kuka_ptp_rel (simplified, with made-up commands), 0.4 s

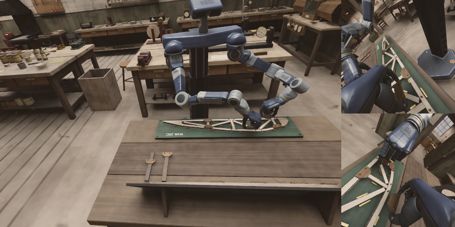R joints -7 58 -55 62 57 -65 -21, 506 169 79, 0 -1 -100, 28 96 -1, 33, tips 15 14 124, 15 80 125, 7 45 63, -10 43 56, -22 42 51. L joints 65 64 -75 76 98 -101 -94, 428 309 88, 0 -1 -100, 27 96 -1, 34, tips 15 -12 124, 15 -77 126, 6 -45 63, -10 -42 56, -22 -42 51. Torso joints 630. Base. Camera 1272 -315 807, -81 3 -58, 11 99 -10

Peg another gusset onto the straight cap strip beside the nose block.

R: PTP_REL {A1 0.21, A2 -0.08, A3 0.04, A4 0.09, A5 0.10, A6 -0.03, A7 -0.18}
R: GRIP(18.4)
L: PTP_REL {A1 -0.18, A2 0.02, A3 0.00, A4 0.07, A5 -0.02, A6 0.08, A7 0.23}
L: GRIP(19.3)
SET_base({forward 2.0, left 22.2, turn_left 4.83})
